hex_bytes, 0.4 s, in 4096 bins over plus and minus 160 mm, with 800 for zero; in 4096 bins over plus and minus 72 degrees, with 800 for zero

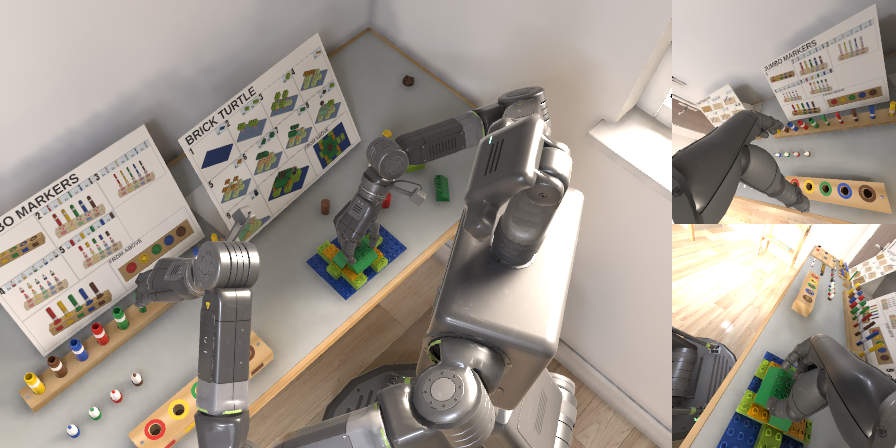R 106 1380 800, 13 98 -14, -72 0 -69, 29, tips 15 15 125, 15 75 125, 6 44 74, -10 40 66, -22 39 60. L -212 1119 556, 0 100 0, 95 0 -32, 96, tips 15 12 123, 21 -106 124, 4 -106 125, -13 -107 122, -28 -104 102. Base. Camera 1455, 3 85 53, 100 -4 0

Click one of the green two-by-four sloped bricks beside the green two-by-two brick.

7FD7F281B7FE701800EF97FE8998018077748018008008008008008008008008008018047FE800800800000800800800800800800800800800800800800800800800800800800
